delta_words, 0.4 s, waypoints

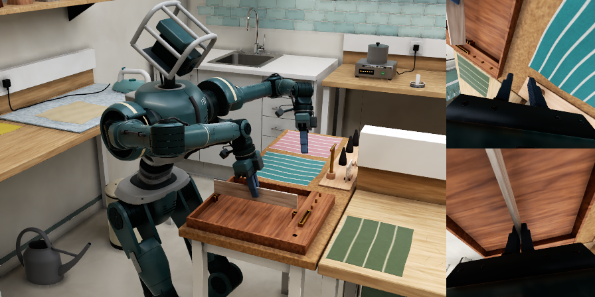R 99 691 1395, 26 96 -9, 43 -3 90, 5. L 281 637 1619, 1 90 -44, 26 42 87, 31. Base. Camera 1642, 0 36 93, 100 0 0

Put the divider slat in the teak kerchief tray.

R right 1 down 8 near 1 tipaway 0 close 5 L right 0 B500500500
